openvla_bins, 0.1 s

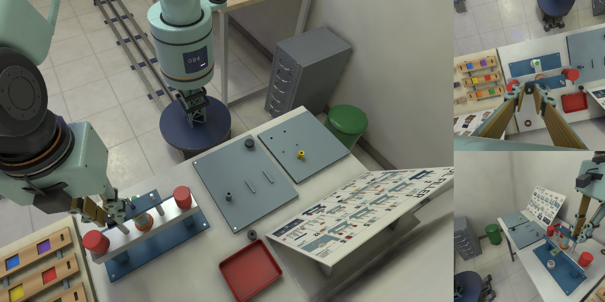R -243 130 536, 0 55 83, 98 -14 10, 25. Base. Camera 764, 0 -56 -83

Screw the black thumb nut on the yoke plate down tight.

128 128 128 128 128 128 51 128 128 128
